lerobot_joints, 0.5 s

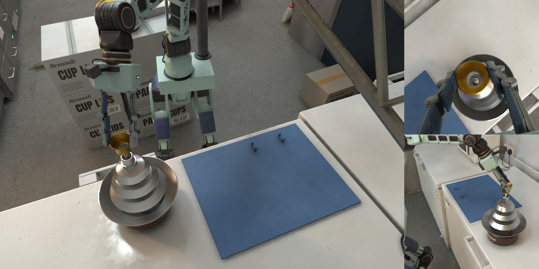R joints -13 26 -46 69 28 59 -17, 666 -193 355, 54 -15 -83, -27 -96 0, 55. Torso joints 312. Base. Camera 1136 -50 870, -65 9 -75, 16 99 -2
{"j1.pos": -12.5, "j2.pos": 25.6, "j3.pos": -46.2, "j4.pos": 69.4, "j5.pos": 27.6, "j6.pos": 59.3, "j7.pos": -16.6, "grip.pos": 40, "t1.pos": 311.7, "forward.pos": 0.0, "left.pos": 0.0, "turn_left.pos": 0.0}

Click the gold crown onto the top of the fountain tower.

{"j1.pos": -13.4, "j2.pos": 25.1, "j3.pos": -45.6, "j4.pos": 74.4, "j5.pos": 27.7, "j6.pos": 54.8, "j7.pos": -17.7, "grip.pos": 31, "t1.pos": 311.7, "forward.pos": 0.0, "left.pos": 0.0, "turn_left.pos": 0.0}
